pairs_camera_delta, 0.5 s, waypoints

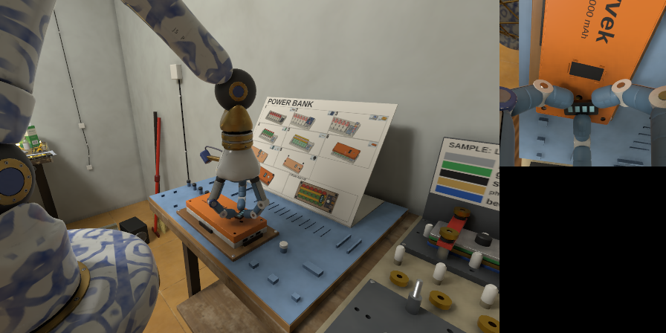R -20 102 513, 2 94 33, 91 -16 39, 21, tips 0 -19 132, 17 9 132, -16 9 132. Base. Camera 1184, -1 -94 -33

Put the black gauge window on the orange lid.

position x=-23 y=-3 z=+21 rotation rx=+0.4 ry=+13.3 rz=+4.7 grip=-15 thumb thumb_x=+0 thumb_y=+1 thumb_z=-1 index index_x=-4 index_y=-1 index_z=-2 middle middle_x=+4 middle_y=-2 middle_z=-2 | base forward=+0 left=+0 turn_left=+0.0
